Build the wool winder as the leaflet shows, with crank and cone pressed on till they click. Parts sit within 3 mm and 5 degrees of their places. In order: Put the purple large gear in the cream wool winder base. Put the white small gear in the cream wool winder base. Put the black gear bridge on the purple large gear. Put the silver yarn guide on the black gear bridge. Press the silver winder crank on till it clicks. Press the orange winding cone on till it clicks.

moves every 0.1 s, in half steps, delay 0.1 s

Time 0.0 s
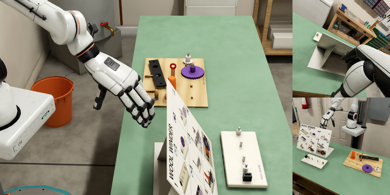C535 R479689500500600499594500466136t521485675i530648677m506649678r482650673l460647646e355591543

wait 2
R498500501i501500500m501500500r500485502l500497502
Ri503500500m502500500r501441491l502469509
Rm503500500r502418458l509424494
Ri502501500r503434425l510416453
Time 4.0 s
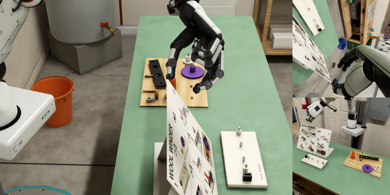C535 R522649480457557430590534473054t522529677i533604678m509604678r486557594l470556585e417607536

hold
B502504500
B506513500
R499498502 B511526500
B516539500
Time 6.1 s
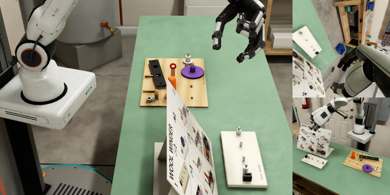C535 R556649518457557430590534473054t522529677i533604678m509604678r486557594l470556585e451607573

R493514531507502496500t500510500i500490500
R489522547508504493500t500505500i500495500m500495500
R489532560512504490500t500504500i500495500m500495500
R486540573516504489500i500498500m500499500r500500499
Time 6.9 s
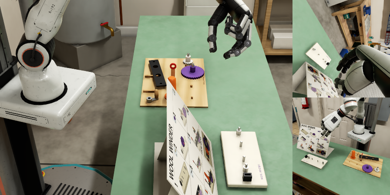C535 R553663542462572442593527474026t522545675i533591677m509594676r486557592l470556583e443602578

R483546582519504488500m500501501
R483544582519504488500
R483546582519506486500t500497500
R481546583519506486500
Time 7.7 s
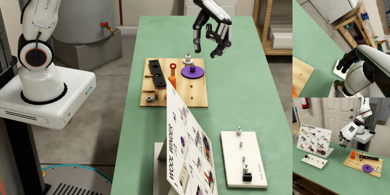C535 R548685581475590465595516473034t521539676i534594678m509594678r486557593l470556584e433597584

R483546582519506486500
R483546582519504486500
R483546582519504486500
R483548582519506486500
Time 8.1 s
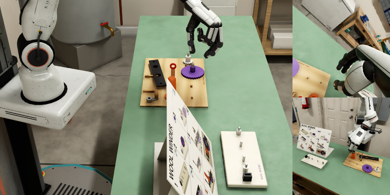C535 R545696601484596477595509471034t521539676i534594678m509594678r486557593l470556584e430597587

R483550582517506488500
R484552580517504488500
R484552578517504487500
R486548563515504487500
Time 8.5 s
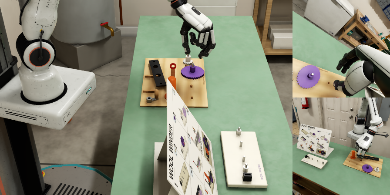C535 R543708620492599490595504468034t521539676i534594678m509594678r486557593l470556584e431597591

R489544547514502490500
R492536528510502493500
R494526514
hold
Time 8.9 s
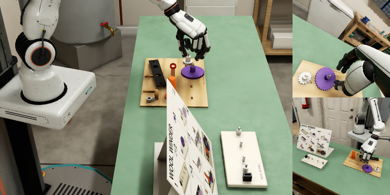C535 R541718632500600499594500466034t521539676i534594678m509594678r486557593l470556584e432599595

R499502498
hold
hold
hold
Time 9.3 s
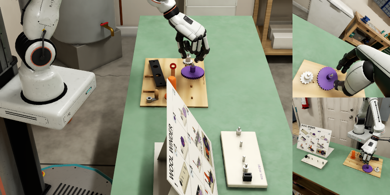C535 R541720632500600500594500466034t521539676i534594678m509594678r486557593l470556584e433599595

hold
hold
R500496500
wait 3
R501508502
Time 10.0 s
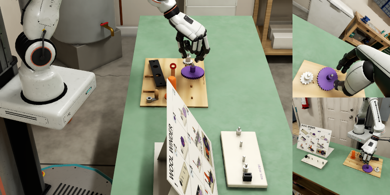C535 R541720632500600500594500466034t521539676i534594678m509594678r486557593l470556584e433599595

R502518506
R505528509
R505532509
R504536507501500498500
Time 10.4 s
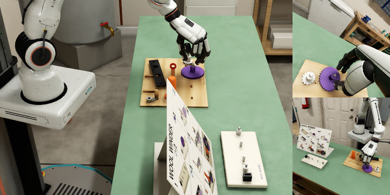C535 R542724634500600500594500466034t521539676i534594678m509594678r486557593l470556584e435601597

R502536506t500502500i500497500m500497500
R499532502t500505500i500495500m500495500
R498526501i500495500m500495500
R498520499t500504500i500497500m500497500
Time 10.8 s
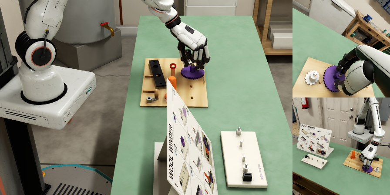C535 R543732635501600500594499466027t521542676i534590678m509590678r486557593l470556584e440604600

R498514499t500501500
Rt500505499i499497499m500497499r500500498l501500498
R499500498t500500499i500499500m500499500r500500501l501500500
Rt500503499i500498499m500498499r500500499l501500500
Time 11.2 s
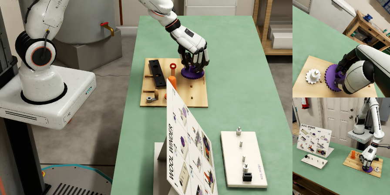C535 R543735635501600500594499466019t521546676i533587678m509587678r486557593l470556583e441605601

Rt500499501i500499500m500499500r500500501l500500501
Rt500501501i500496500m500496500l500500501
Rt500502501i500497501
Rt500504500i500496500m500496500
Rt500505500i500498500m500495500
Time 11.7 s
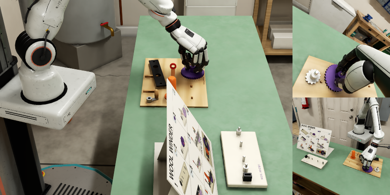C535 R543735635501600500594499466016t521547677i534584678m509584678r486557594l470556584e441605601

Rt500502499m500499499
Rt500506498i499497499m500498499r500500498l500500498
R498498499t501508497i499496498m500498498r500500496l501500496
Rr500500496l501501496
Ri499495499m500496499r500500496l501501496
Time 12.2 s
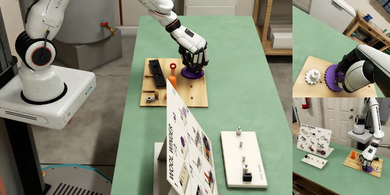C535 R543735635501600500594499466013t521549676i534583678m509583678r486557592l470556582e441605601

Rm500496499r500500496l501501497
Rr500501496l501501497
Rt501508498r500501496l500501497
R498490499r500501496l500501497
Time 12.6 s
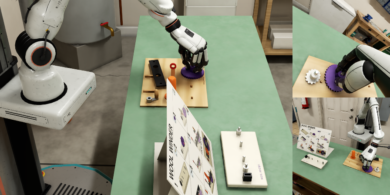C535 R543735635501600500594499466012t522549676i534582678m509582678r486557586l470557578e441605601

R498478499r500501496l500501497
R498470494t501509498l500501497
R501470489i499495498m500496498r499502498
R506470471500502500500r499502498
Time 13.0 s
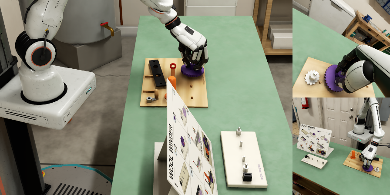C535 R543731635501600500594499466012t522549676i534582678m509582678r486558582l469559574e439603600

R512466448500506500500
R517466426501510502500t501510497i499494498r500502499
R523466410501512502500
R526468398500514500500
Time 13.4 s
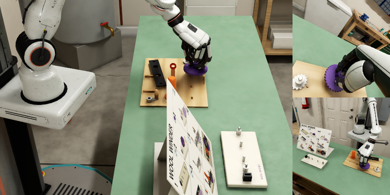C535 R546725625501600500593500462012t522549676i534582678m509582677r486560580l469559573e437601595

R525468396499514498500
R524470393498514499500
R525472394498514501500
R525476396498514501500
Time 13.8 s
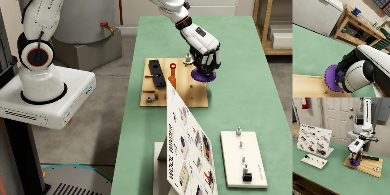C535 R552718602500600501588500453012t522549676i534582678m509582678r486561580l469559573e436599587

R527480394498512499500
R527486394498512499500
R526490392499514498500
R524494393499514498500
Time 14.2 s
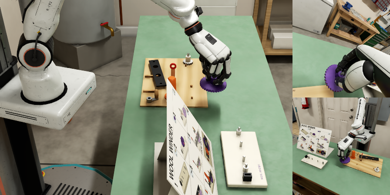C535 R558715579500600500583500445012t522549676i534582678m509582678r486561580l469559573e438599581

R524496393498514499500
R527502394498514499500
R526506392498514499500
R526510392498514499500
